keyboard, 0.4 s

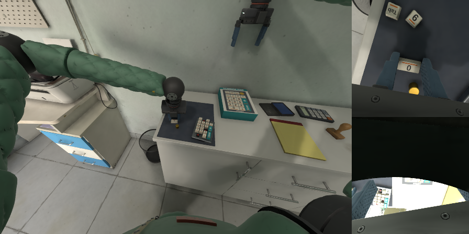R 328 140 637, 0 100 0, 99 0 11, 110. L -9 442 438, 1 98 21, 100 0 -4, 34. Camera 466, 0 70 71, 100 0 0

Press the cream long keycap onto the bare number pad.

L> r13 x6
